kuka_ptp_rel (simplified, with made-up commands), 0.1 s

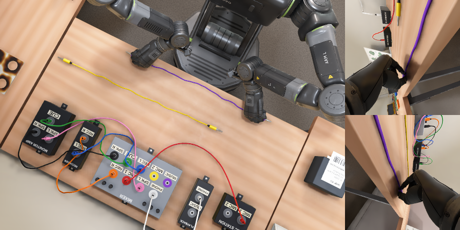R joints 119 32 -132 138 -133 109 -89, 402 -271 12, 2 -75 -67, 100 1 1, 0, tips 15 39 123, 15 61 126, 6 44 71, -10 40 63, -21 39 57. L joints 119 33 -133 139 48 -109 92, 396 277 12, 0 75 -67, -100 -1 -2, 0, tips 15 -39 123, 15 -61 126, 6 -44 71, -10 -40 63, -21 -39 56. Torso joints 173. Base. Camera 663 9 1150, -10 -4 -99, -45 89 1

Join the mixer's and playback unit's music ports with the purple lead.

; hold
